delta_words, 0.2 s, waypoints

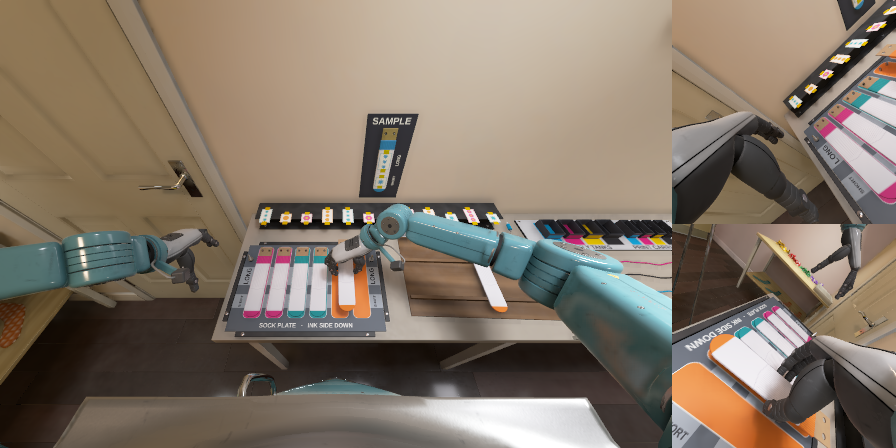R 27 570 308, 0 100 -1, -100 0 0, 40, tips 15 18 125, 21 73 126, 4 73 125. L -311 465 269, 0 100 0, 0 0 -100, 96, tips 15 12 123, 21 -106 124, 4 -106 125. Base. Head 0 50. Camera 627, 0 77 64, 100 0 0

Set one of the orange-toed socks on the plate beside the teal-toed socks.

R left 13 down 14 near 1 tipaway 0 close 15t501510499i500493499m500496499 L right 0 E500500
